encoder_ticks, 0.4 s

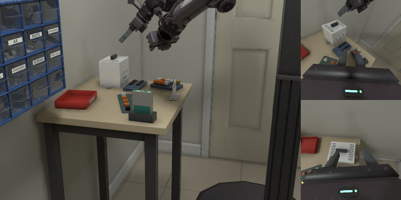R joints 32 19 -50 87 -17 -55 -124, 622 -8 205, 66 19 -72, 29 -96 1, 70. L joints -17 66 -28 122 -9 -5 -132, 405 142 205, 56 -64 -52, -70 -71 11, 23. Torso joints 899. Base. Camera -143 1513 484, 36 -87 -32, -92 -38 -1
2408,2263,1475,3032,1851,1425,633,70,1851,2804,1724,3435,1944,1997,545,23,899,0,0,2048

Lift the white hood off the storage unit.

2430,2162,1409,2990,1928,1279,692,70,1852,2802,1723,3435,1943,1995,545,23,899,0,0,2048
